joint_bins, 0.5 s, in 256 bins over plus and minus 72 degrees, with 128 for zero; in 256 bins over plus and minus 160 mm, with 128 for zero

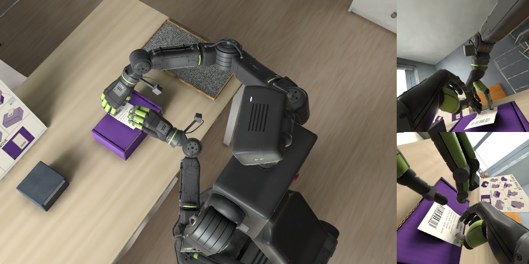R joints 70 24 -69 76 84 -60 -40, 565 -23 871, 18 -1 -98, 16 99 2, 29, tips 15 25 124, 21 69 125, 4 69 125, -13 70 121, -28 72 109. L joints 10 1 -54 109 98 61 -103, 476 -18 937, 91 2 -41, -40 -15 -90, 17, tips 15 -31 125, 21 -62 126, 4 -63 126, -13 -63 122, -28 -65 109. Torso joints 372. Base. Camera -39 487 2306, 20 -37 -91, -84 -55 4

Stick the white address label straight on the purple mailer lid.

132 130 130 134 127 125 138 32 125 139 125 127 114 125 128 122 127 128 124 128 128 124 128 127 175 143 164 176 107 114 255 128 162 127 128 95 127 128 93 129 128 93 127 127 96 122 129 128 128 128
